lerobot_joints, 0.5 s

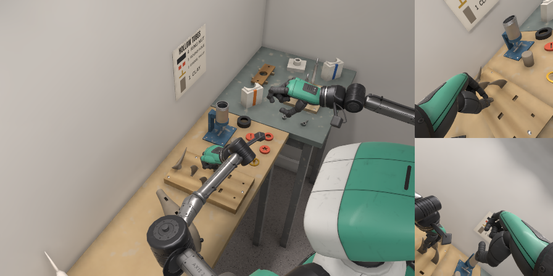R joints 66 90 -48 126 90 -23 4, 505 -220 344, 56 33 -76, 61 46 65, 15, tips 17 26 106, 17 68 108, 6 43 74, -10 41 66, -21 39 59. L joints 82 10 -84 83 36 -84 82, 570 -62 109, 7 -2 -100, -99 -14 -7, 0, tips 15 -40 125, 16 -55 125, 7 -45 65, -10 -42 58, -21 -41 52. Torso joints 275. Base. Camera -103 436 1056, 59 -41 -69, -57 -82 -1
{"right_j1.pos": 66.3, "right_j2.pos": 90.3, "right_j3.pos": -48.2, "right_j4.pos": 126.0, "right_j5.pos": 90.4, "right_j6.pos": -22.8, "right_j7.pos": 4.3, "right_grip.pos": 16, "right_thumb_x.pos": 17.1, "right_thumb_y.pos": 25.5, "right_thumb_z.pos": 106.5, "right_index_x.pos": 17.3, "right_index_y.pos": 68.2, "right_index_z.pos": 108.0, "right_middle_x.pos": 6.3, "right_middle_y.pos": 43.3, "right_middle_z.pos": 73.9, "right_ring_x.pos": -9.7, "right_ring_y.pos": 40.5, "right_ring_z.pos": 65.8, "right_little_x.pos": -21.4, "right_little_y.pos": 39.0, "right_little_z.pos": 59.2, "left_j1.pos": 81.8, "left_j2.pos": 10.3, "left_j3.pos": -83.6, "left_j4.pos": 83.3, "left_j5.pos": 36.2, "left_j6.pos": -84.0, "left_j7.pos": 81.8, "left_grip.pos": 0, "left_thumb_x.pos": 15.1, "left_thumb_y.pos": -39.7, "left_thumb_z.pos": 125.1, "left_index_x.pos": 16.1, "left_index_y.pos": -55.2, "left_index_z.pos": 125.4, "left_middle_x.pos": 6.6, "left_middle_y.pos": -44.9, "left_middle_z.pos": 64.7, "left_ring_x.pos": -9.6, "left_ring_y.pos": -41.6, "left_ring_z.pos": 57.7, "left_little_x.pos": -21.4, "left_little_y.pos": -40.9, "left_little_z.pos": 52.2, "t1.pos": 274.8, "forward.pos": 0.0, "left.pos": 0.0, "turn_left.pos": 0.0}

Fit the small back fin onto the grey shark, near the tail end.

{"right_j1.pos": 66.3, "right_j2.pos": 90.3, "right_j3.pos": -48.1, "right_j4.pos": 126.0, "right_j5.pos": 90.4, "right_j6.pos": -23.0, "right_j7.pos": 4.3, "right_grip.pos": 16, "right_thumb_x.pos": 17.1, "right_thumb_y.pos": 25.4, "right_thumb_z.pos": 106.4, "right_index_x.pos": 16.7, "right_index_y.pos": 68.0, "right_index_z.pos": 107.9, "right_middle_x.pos": 6.3, "right_middle_y.pos": 43.3, "right_middle_z.pos": 74.0, "right_ring_x.pos": -9.7, "right_ring_y.pos": 40.5, "right_ring_z.pos": 65.8, "right_little_x.pos": -21.2, "right_little_y.pos": 39.0, "right_little_z.pos": 59.3, "left_j1.pos": 82.0, "left_j2.pos": 26.6, "left_j3.pos": -80.3, "left_j4.pos": 94.7, "left_j5.pos": 47.4, "left_j6.pos": -68.3, "left_j7.pos": 57.7, "left_grip.pos": 0, "left_thumb_x.pos": 16.6, "left_thumb_y.pos": -48.7, "left_thumb_z.pos": 122.6, "left_index_x.pos": 17.1, "left_index_y.pos": -47.1, "left_index_z.pos": 122.6, "left_middle_x.pos": 6.6, "left_middle_y.pos": -44.9, "left_middle_z.pos": 64.4, "left_ring_x.pos": -9.8, "left_ring_y.pos": -41.2, "left_ring_z.pos": 57.8, "left_little_x.pos": -21.1, "left_little_y.pos": -41.0, "left_little_z.pos": 52.1, "t1.pos": 274.6, "forward.pos": 0.0, "left.pos": 0.0, "turn_left.pos": 0.0}
